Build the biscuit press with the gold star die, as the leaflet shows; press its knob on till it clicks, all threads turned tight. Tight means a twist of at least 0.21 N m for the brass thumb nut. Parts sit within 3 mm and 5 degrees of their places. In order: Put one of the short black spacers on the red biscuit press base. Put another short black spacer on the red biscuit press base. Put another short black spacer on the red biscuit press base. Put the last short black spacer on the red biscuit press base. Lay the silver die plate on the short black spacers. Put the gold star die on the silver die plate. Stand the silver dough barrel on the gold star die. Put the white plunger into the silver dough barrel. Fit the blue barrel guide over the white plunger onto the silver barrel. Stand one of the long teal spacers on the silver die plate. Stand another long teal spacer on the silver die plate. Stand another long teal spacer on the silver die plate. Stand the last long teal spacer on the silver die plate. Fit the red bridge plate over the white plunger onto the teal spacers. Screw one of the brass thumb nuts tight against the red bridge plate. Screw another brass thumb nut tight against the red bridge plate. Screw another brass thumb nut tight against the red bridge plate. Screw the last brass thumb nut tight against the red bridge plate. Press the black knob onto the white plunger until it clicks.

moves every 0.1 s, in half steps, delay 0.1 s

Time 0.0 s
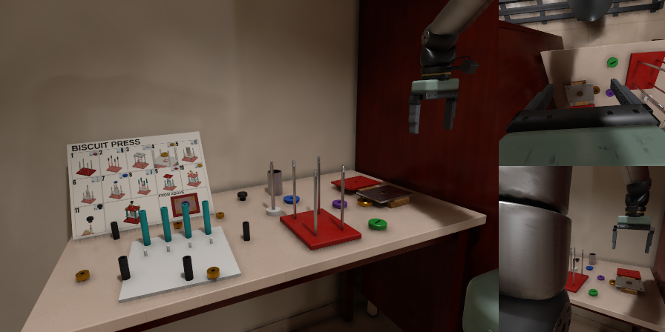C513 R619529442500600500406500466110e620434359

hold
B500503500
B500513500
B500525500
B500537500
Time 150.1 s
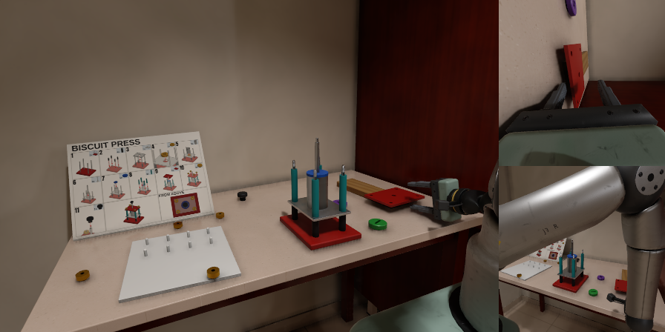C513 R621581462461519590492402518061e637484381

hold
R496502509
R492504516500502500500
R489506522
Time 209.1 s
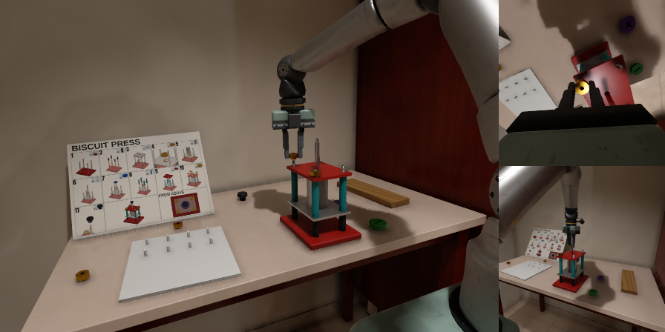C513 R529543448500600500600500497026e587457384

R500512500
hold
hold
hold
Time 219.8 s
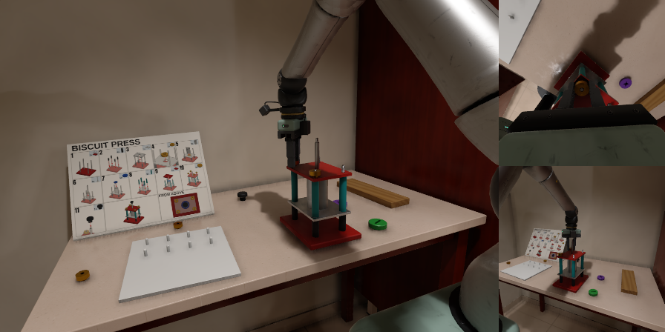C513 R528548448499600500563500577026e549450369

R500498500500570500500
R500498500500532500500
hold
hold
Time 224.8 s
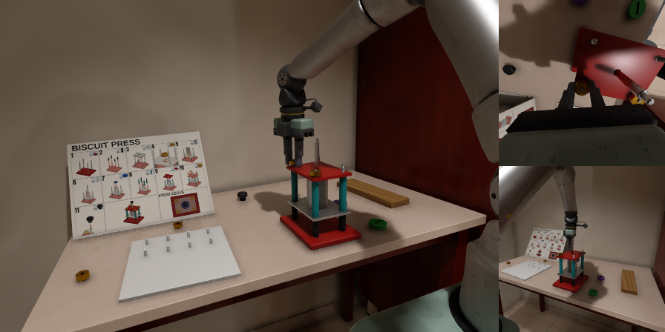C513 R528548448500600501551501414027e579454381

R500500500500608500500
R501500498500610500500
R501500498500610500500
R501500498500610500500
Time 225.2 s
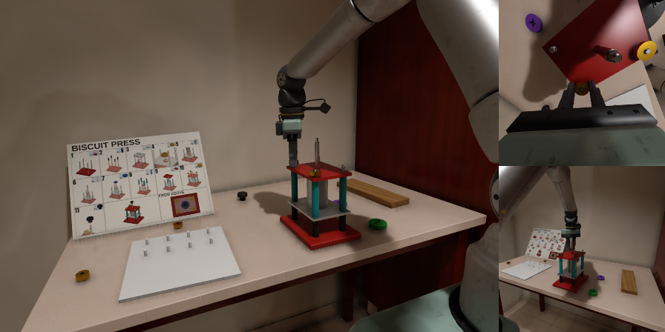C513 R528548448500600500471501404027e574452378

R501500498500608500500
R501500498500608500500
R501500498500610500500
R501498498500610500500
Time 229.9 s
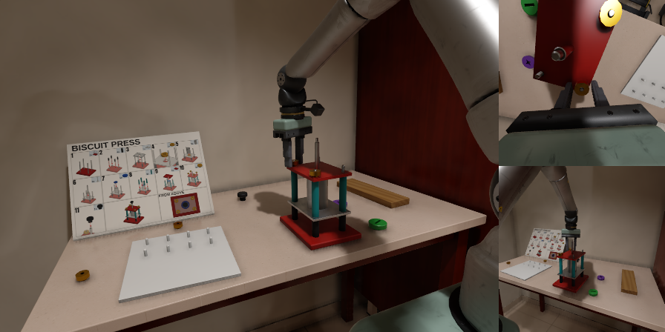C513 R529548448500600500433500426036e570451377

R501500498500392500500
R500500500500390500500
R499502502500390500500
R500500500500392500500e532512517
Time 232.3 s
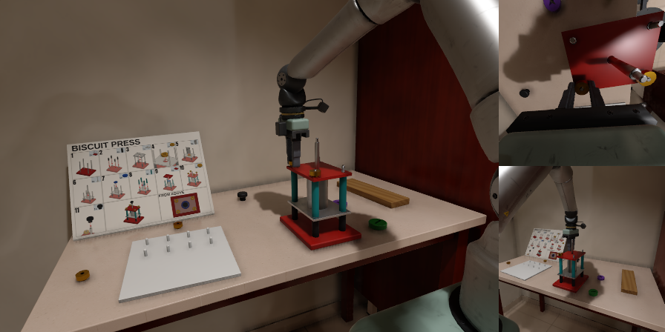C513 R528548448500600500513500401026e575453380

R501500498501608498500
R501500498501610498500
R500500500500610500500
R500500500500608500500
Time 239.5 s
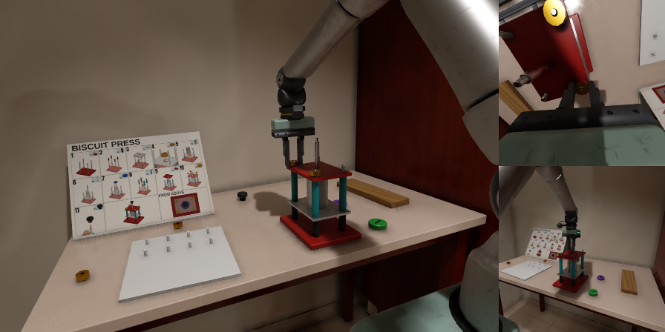C513 R529548448501600500400501500025e563451374

R500500500502608501500
R500500500502608501500
R500500500500610500500
R500500500500608500500
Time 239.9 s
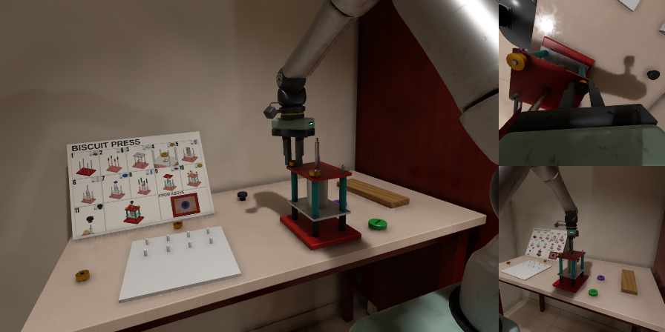C513 R528548448500600499433501574025e559450373

R500498500502598501500
R501498498502586501500
R501498498500568500500
R501498498500554500500
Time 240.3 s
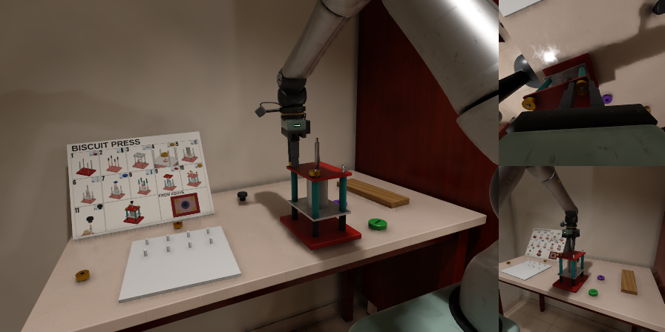C513 R528548448500600499508501600025e553450370

R501498498500546500500
R501498498500542500500
R501498498500528500500
hold
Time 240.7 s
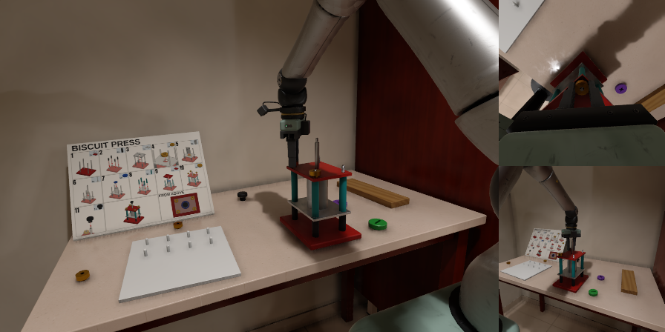C513 R528548448499600500537500593025e551450370

hold
R501498498500502500515
hold
hold
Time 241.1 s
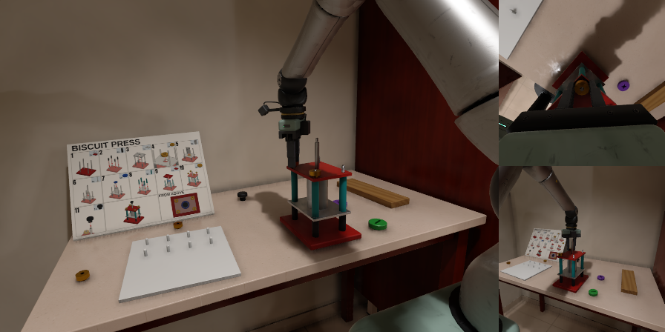C513 R529548448499600500541500591040e551450369

hold
hold
hold
R499486502
R497472503
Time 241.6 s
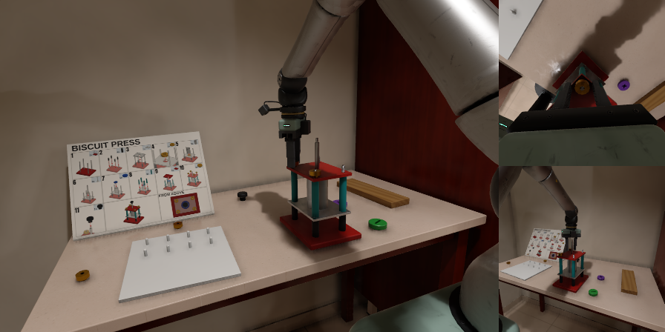C513 R528548448499600500542501591040e551450369

R479478509502498501500
R457492515501496503500
R427504521502492507500
R407512524503490510500
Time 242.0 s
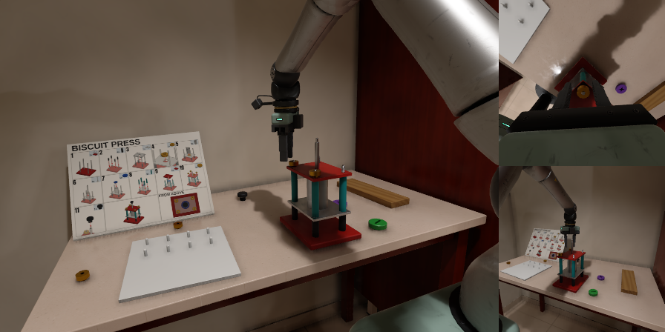C513 R519544451497600501539501592040e548452371

R394518523505488510500
R391522521506488513500
R392524518507486516500
R393528516506484517500e476540529
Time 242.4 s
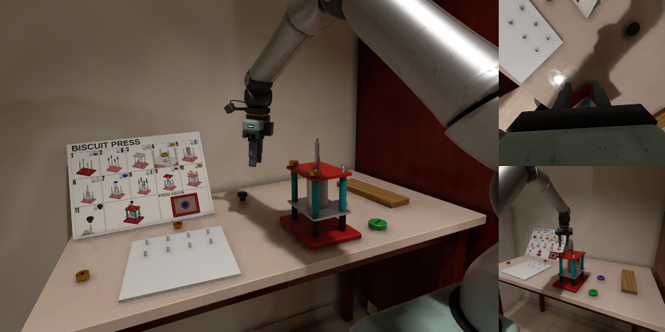C513 R499548455489599503531501595040e542458375

R392532513504484517500e475546531
R395534510504484517500
R393538505504484517500
R395542504504484517500
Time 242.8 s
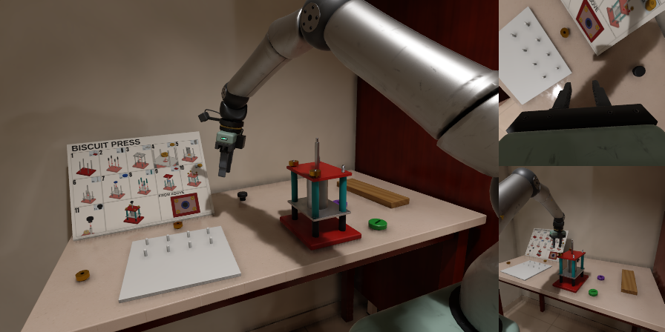C513 R472556458475597504517500599040e534472383

R400550502503484519500
R405554497502484518500
R409562490500486515500
R415566486501488513500
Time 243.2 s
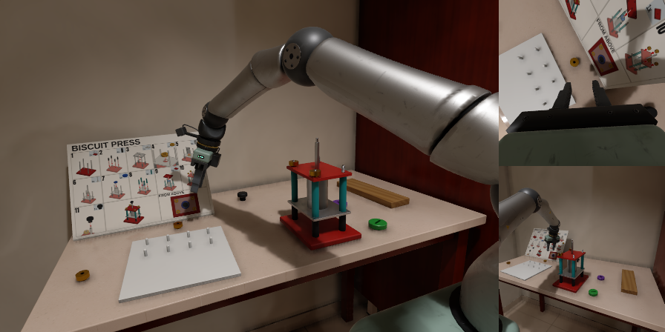C513 R453566457464593502507501600040e528483387

R432564482503492510500
R450560480502494507500
R469552486500496506500
R489544496
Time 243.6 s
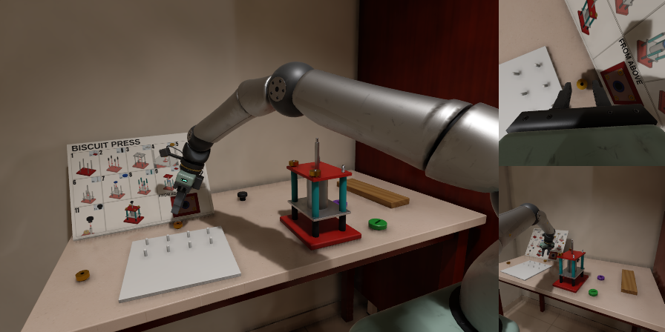C513 R439582453458591500500501600040e521498390

R498524499
hold
hold
hold
hold
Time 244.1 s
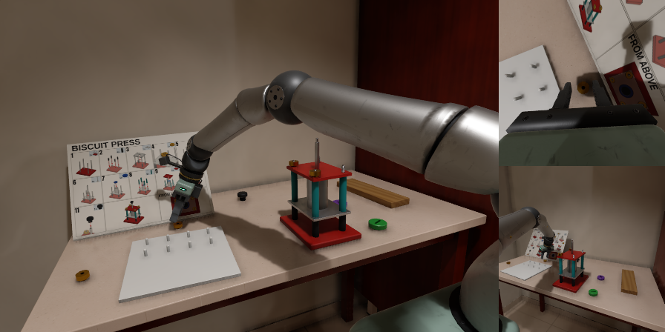C513 R438585453457590500500500600040e520500390

R501514503500500500511
R503528503
R503532503
R502528501
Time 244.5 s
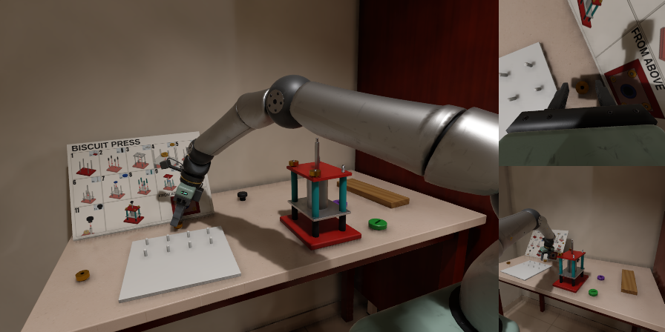C513 R439589453457590500500500600051e520502391

R500518500
hold
hold
R500500500500500500460
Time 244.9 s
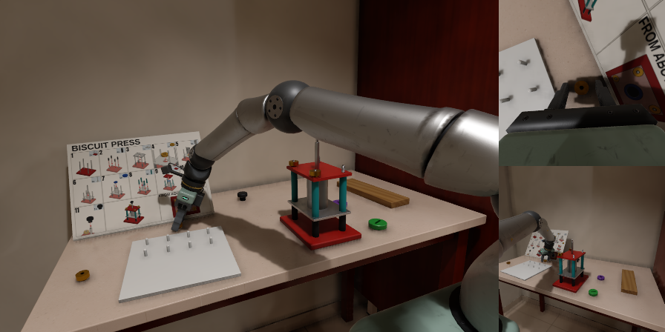C513 R439592453457590500500500600051e520504391

R500500500500500500460
R500500500500500500470
hold
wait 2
R506480502501498498500
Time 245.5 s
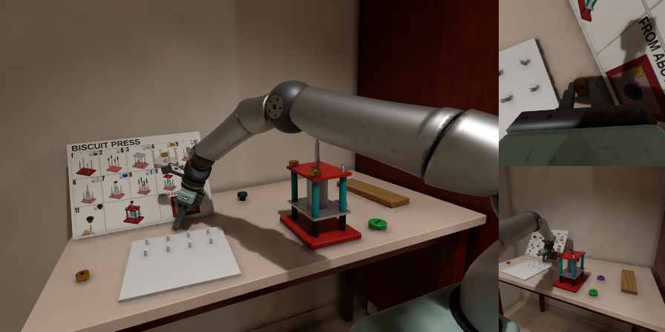C513 R439592453457590500500500600025e520504391

R513458505501494496500
R532442511501484492500
R552438514501474486500
R570436514502464479500
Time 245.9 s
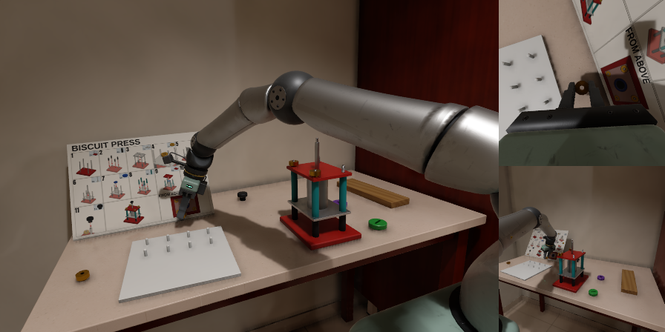C513 R444582455462592497492500600025e522500391

R583436513503456475500
R592440512507450477500
R595442509509446478500
R596446508511442478500
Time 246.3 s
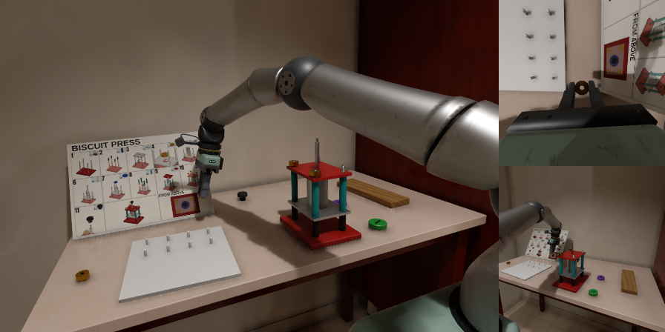C513 R462569458480598491458499591025e526494392

R597450506510438480500
R599452505510436487500
R599454505507436494500
R597458499501436498500e566442496
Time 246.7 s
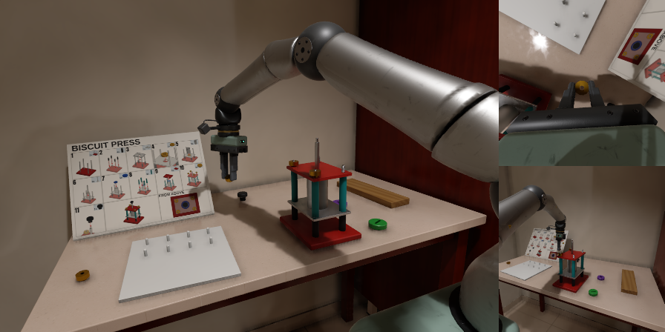C513 R487556459495600494418500557025e537477389

R598460498496436500500
R598462496490436503500
R599462494484438502500
R600464492480440501500
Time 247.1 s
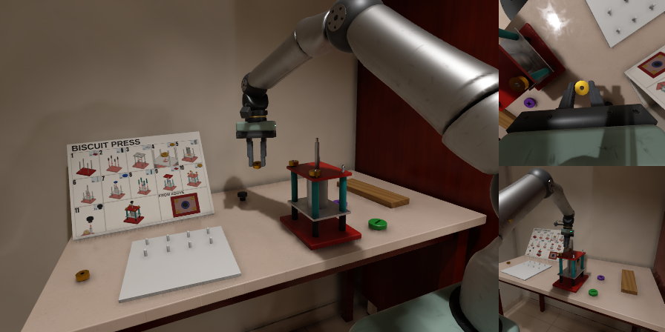C513 R506549459498599488402500518025e549469390

R601466490477442499500
R603468489475446497500
R606470488474452494500
R604472487477458493500
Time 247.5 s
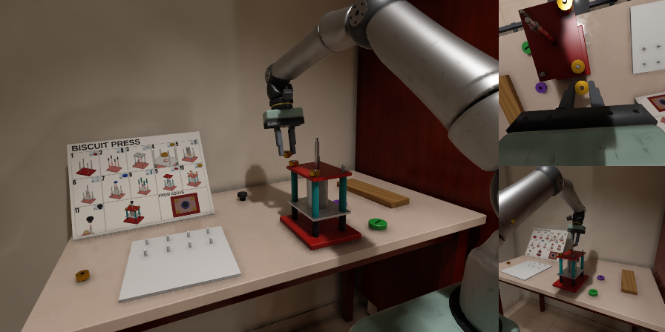C513 R528541456507596472403500475025e559468392

R595476488481464493500
R569484488488474493500
R542498491493486495500
R519514495
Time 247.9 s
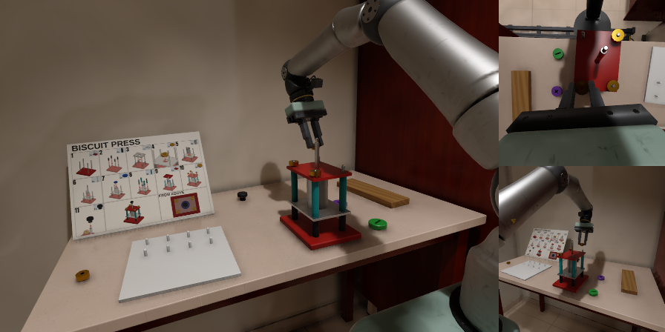C513 R546537454519591463412500453025e566467392

R507526498
R498520499
R497506501500500500500
hold
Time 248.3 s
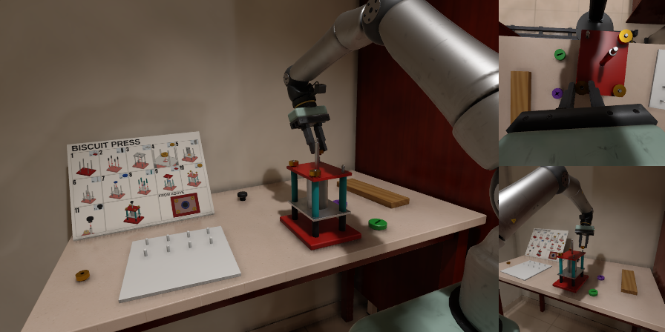C513 R548541453520591463412500452025e566467392

R500500500
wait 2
R500506500
R501512498
R501514498
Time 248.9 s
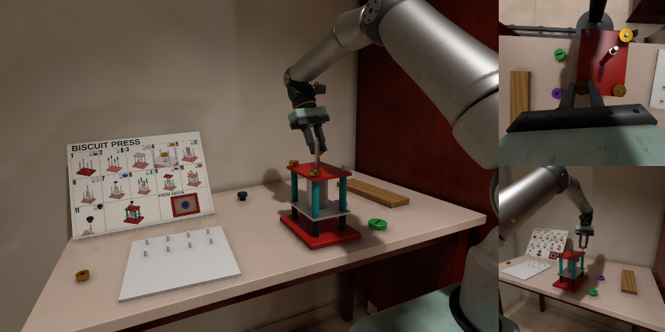C513 R548542453520591463412500452025e566467392

R500512500
R500508500
hold
hold
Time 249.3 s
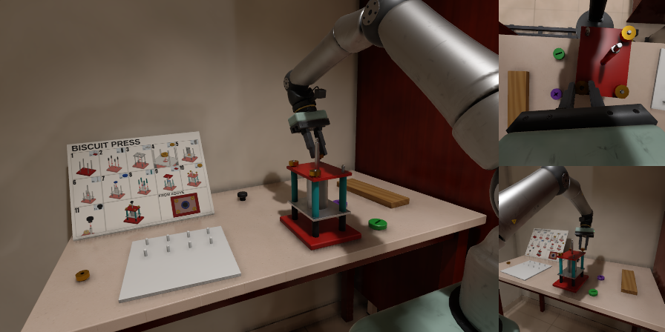C513 R548544453520591463412500452025e566467393

hold
R500504500
R500508500
R500508500
R500508500
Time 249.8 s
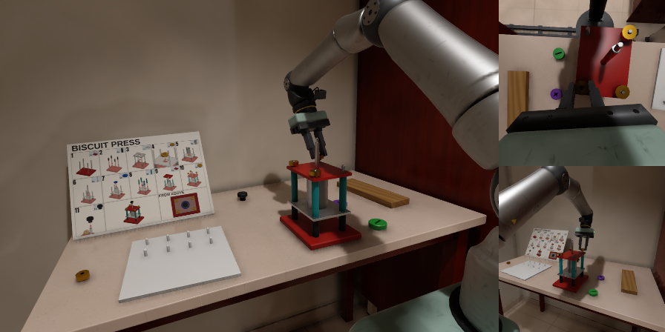C513 R548545453520591463412500452025e566468393

hold
hold
R500502500500500500515
hold
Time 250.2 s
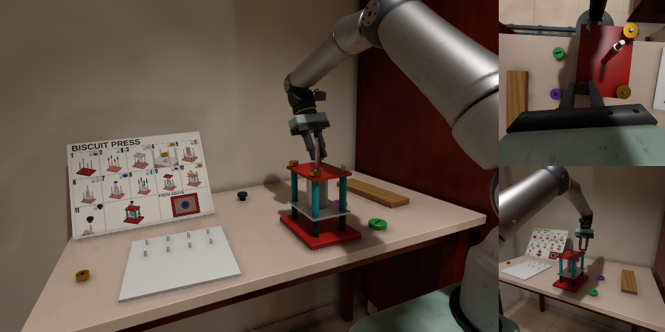C513 R548546453520591463412500452025e566468393

hold
hold
R500500500503486503500
R502500501512460509500
